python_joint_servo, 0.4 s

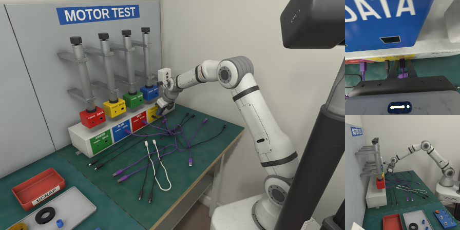R joints -17 37 83 16 31 -28, 738 244 53, 43 28 -86, 55 -84 0, 22. Torso joints 329. Base. Camera -268 484 616, 83 -26 -49, -30 -95 0
arm.servo_j([-0.301, 0.641, 1.454, 0.282, 0.540, -0.483])
arm.gripper.move(0.022)
torso.move(0.329)
base.move(0.000, 0.000, 0.000)

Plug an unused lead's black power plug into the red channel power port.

arm.servo_j([-0.300, 0.633, 1.462, 0.284, 0.539, -0.485])
arm.gripper.move(0.030)
